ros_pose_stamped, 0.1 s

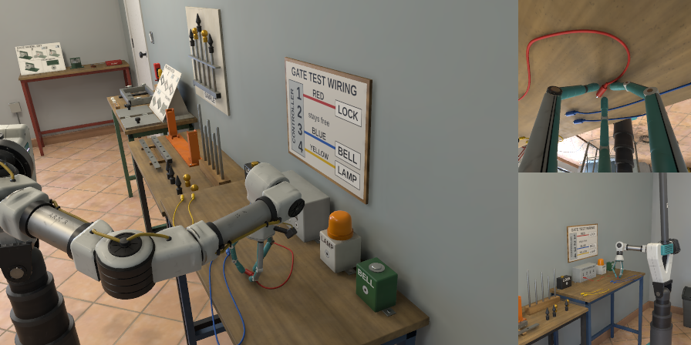R 590 -228 17, -14 24 -96, -87 -48 1, 25, tips 0 -19 199, 16 9 200, -17 9 199. Base. Camera 390 -1188 720, 23 89 -39, 96 -27 -7
pose: {position: {x: 0.5897, y: -0.2285, z: 0.0172}, orientation: {x: -0.853, y: 0.503, z: 0.124, w: 0.070}}
gripper: {position: 0.0253}
thumb: {thumb_x: 0.0000, thumb_y: -0.0190, thumb_z: 0.1991}
index: {index_x: 0.0164, index_y: 0.0093, index_z: 0.1995}
middle: {middle_x: -0.0169, middle_y: 0.0093, middle_z: 0.1994}
base: {forward: 0.0000, left: 0.0000, turn_left: 0.000}

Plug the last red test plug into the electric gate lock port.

pose: {position: {x: 0.5891, y: -0.2290, z: 0.0092}, orientation: {x: -0.853, y: 0.503, z: 0.120, w: 0.069}}
gripper: {position: 0.0255}
thumb: {thumb_x: 0.0000, thumb_y: -0.0191, thumb_z: 0.1991}
index: {index_x: 0.0166, index_y: 0.0097, index_z: 0.1990}
middle: {middle_x: -0.0170, middle_y: 0.0093, middle_z: 0.1993}
base: {forward: 0.0001, left: 0.0001, turn_left: 0.000}
